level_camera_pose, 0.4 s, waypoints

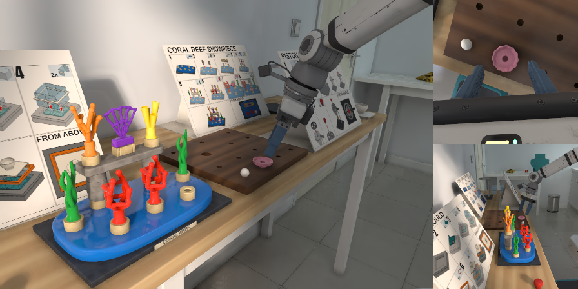R 134 239 669, -34 94 9, 24 0 97, 67. Base. Camera 1161, 1 34 94, 100 -4 0
R534560417466594509524500597067 B500500500

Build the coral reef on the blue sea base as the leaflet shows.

R530569418467594509524499597067
